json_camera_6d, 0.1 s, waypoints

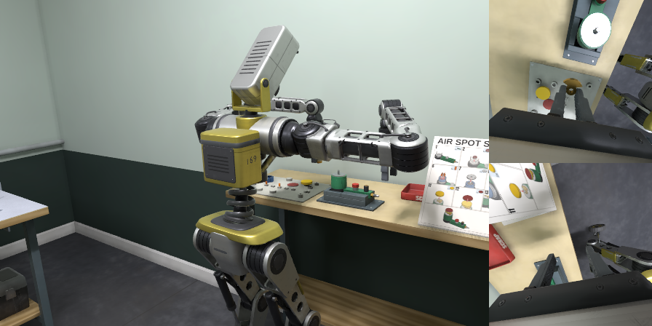R 466 37 1335, 6 97 24, -65 22 -73, 58. L 285 -16 1662, 7 97 23, -62 22 -75, 18. Base. Camera 536, -6 -97 -23
{"right": {"position": [0.466, 0.037, 1.335], "rotation": [0.755, 0.109, -0.647, -0.653, 0.217, -0.725], "gripper": 0.058}, "left": {"position": [0.285, -0.016, 1.662], "rotation": [0.780, 0.094, -0.618, -0.622, 0.223, -0.751], "gripper": 0.018}, "base": [0.000, 0.000, 0.000]}

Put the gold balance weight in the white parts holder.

{"right": {"position": [0.467, 0.037, 1.335], "rotation": [0.755, 0.108, -0.647, -0.653, 0.217, -0.726], "gripper": 0.058}, "left": {"position": [0.248, -0.010, 1.708], "rotation": [0.780, 0.101, -0.617, -0.623, 0.219, -0.751], "gripper": 0.009}, "base": [0.000, 0.000, 0.000]}
